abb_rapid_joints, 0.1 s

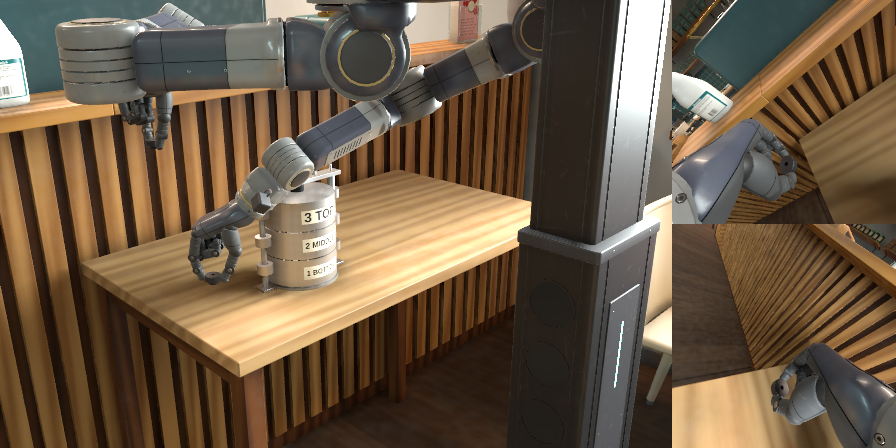R joints -11 63 -97 68 28 -44 60, 448 222 85, 8 9 -99, 70 70 12, 12, tips 15 28 124, 15 64 125, 7 45 63, -10 42 56, -22 42 51. L joints 51 91 -89 94 57 -61 52, 604 223 301, 13 0 -99, -99 0 -13, 12, tips 14 -27 124, 16 -63 125, 6 -45 63, -10 -43 55, -22 -42 51. Torso joints 644. Base. Camera -528 814 579, 70 -63 -34, -68 -74 -2
T_ROB_R: MoveAbsJ [-10.7,63.2,-97.3,68.5,27.9,-44.2,60.4], vmax, fine, tool0;
T_ROB_R: g_MoveTo 11.9;
T_ROB_R: Set_thumb [15.0,27.6,123.7];
T_ROB_R: Set_index [15.1,64.2,124.8];
T_ROB_R: Set_middle [6.5,44.7,62.7];
T_ROB_R: Set_ring [-10.1,42.2,55.9];
T_ROB_R: Set_little [-22.0,42.3,50.8];
T_ROB_L: MoveAbsJ [50.5,90.6,-88.7,93.5,56.9,-60.5,52.0], vmax, fine, tool0;
T_ROB_L: g_MoveTo 12.3;
T_ROB_L: Set_thumb [13.9,-26.6,124.0];
T_ROB_L: Set_index [15.5,-63.1,125.2];
T_ROB_L: Set_middle [6.5,-44.6,62.8];
T_ROB_L: Set_ring [-9.9,-42.9,55.5];
T_ROB_L: Set_little [-22.0,-41.9,50.5];
Set_torso [644.0];
Set_base [0.0,0.0,0.0];

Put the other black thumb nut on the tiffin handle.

T_ROB_R: MoveAbsJ [-10.9,62.9,-97.7,68.1,27.5,-43.8,60.9], vmax, fine, tool0;
T_ROB_R: g_MoveTo 0.0;
T_ROB_R: Set_thumb [16.9,44.3,118.9];
T_ROB_R: Set_index [17.6,48.8,120.3];
T_ROB_R: Set_ring [-10.3,42.4,55.8];
T_ROB_R: Set_little [-21.5,41.9,51.0];
T_ROB_L: MoveAbsJ [50.6,88.4,-90.8,93.6,53.9,-58.8,53.3], vmax, fine, tool0;
T_ROB_L: g_MoveTo 0.0;
T_ROB_L: Set_thumb [16.9,-43.6,119.0];
T_ROB_L: Set_index [18.1,-46.3,119.3];
T_ROB_L: Set_middle [6.5,-44.7,62.7];
T_ROB_L: Set_ring [-10.1,-42.7,55.6];
T_ROB_L: Set_little [-21.6,-41.9,50.5];
Set_torso [664.0];
Set_base [0.2,-0.2,0.0];
